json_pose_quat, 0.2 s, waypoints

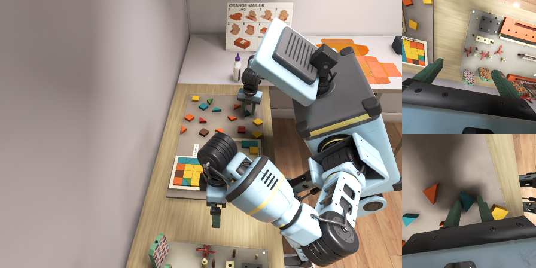R 346 -292 838, 0 0 -100, -97 24 0, 36. L 451 435 1124, 0 0 -100, 0 100 0, 110. Base. Camera 418 873 1831, 11 -70 -70, -99 -11 -4
{"right": {"position": [0.346, -0.292, 0.838], "rotation": [0.003, -0.618, 0.786, 0.000], "gripper": 0.036}, "left": {"position": [0.451, 0.435, 1.124], "rotation": [0.000, 0.000, -1.000, 0.000], "gripper": 0.110}, "base": [0.000, 0.000, 0.000]}

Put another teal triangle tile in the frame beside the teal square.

{"right": {"position": [0.345, -0.292, 0.838], "gripper": 0.016}}
